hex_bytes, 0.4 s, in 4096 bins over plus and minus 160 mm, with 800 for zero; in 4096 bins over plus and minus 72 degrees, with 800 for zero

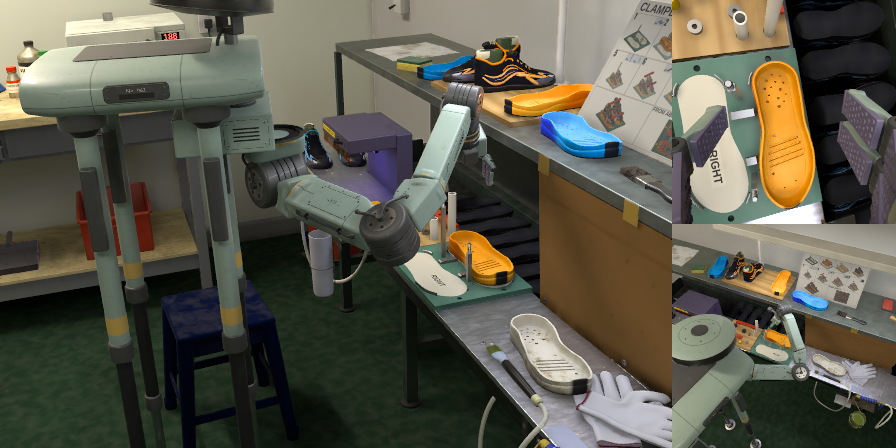R 270 637 1757, 10 89 45, 98 -16 11, 88. Base. Camera 859, -2 38 92, 100 5 0

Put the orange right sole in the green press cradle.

9CF7C754C74077899744C800800800
